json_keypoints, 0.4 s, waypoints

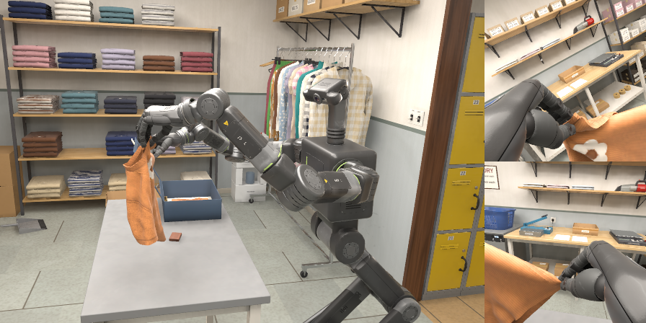R 656 -137 336, 43 57 -70, 90 -17 41, 0, tips 10 49 123, 17 54 126, 6 46 63, -10 43 56, -22 41 51. L 673 222 483, 38 -38 -84, -85 22 -48, 0, tips 15 -36 124, 22 -51 126, 4 -51 127, -12 -47 122, -27 -49 110. Base. Camera 683 1308 713, -23 -94 -26, -97 23 4
{"right": {"points": [604.6, -205.7, 419.5, 646.6, -135.1, 331.5, 664.6, -138.4, 339.7], "thumb": [9.7, 48.5, 123.3], "index": [17.0, 54.3, 126.4], "middle": [6.1, 46.2, 62.8], "ring": [-10.1, 42.7, 56.0], "little": [-21.8, 41.5, 51.1]}, "left": {"points": [627.8, 268.1, 584.2, 664.4, 224.6, 478.1, 681.4, 220.1, 487.7], "thumb": [14.7, -36.1, 124.4], "index": [21.9, -50.9, 125.9], "middle": [4.5, -51.1, 126.8], "ring": [-12.4, -47.0, 122.0], "little": [-27.1, -48.7, 109.7]}, "base": [0.0, 0.0, 0.000]}

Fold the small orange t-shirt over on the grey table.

{"right": {"points": [621.6, -199.2, 472.4, 661.0, -140.0, 375.2, 679.0, -141.3, 383.8], "thumb": [21.3, 90.5, 96.9], "index": [27.3, 7.7, 93.4], "middle": [6.3, 45.4, 62.7], "ring": [-10.6, 42.2, 56.5], "little": [-21.4, 41.5, 51.1]}, "left": {"points": [640.9, 291.8, 549.6, 674.1, 244.2, 444.0, 691.2, 239.8, 453.3], "thumb": [21.5, -81.2, 97.9], "index": [18.0, -24.8, 112.2], "middle": [5.5, -36.0, 118.4], "ring": [-12.3, -47.6, 121.9], "little": [-27.0, -48.6, 109.7]}, "base": [0.0, -0.1, 0.000]}
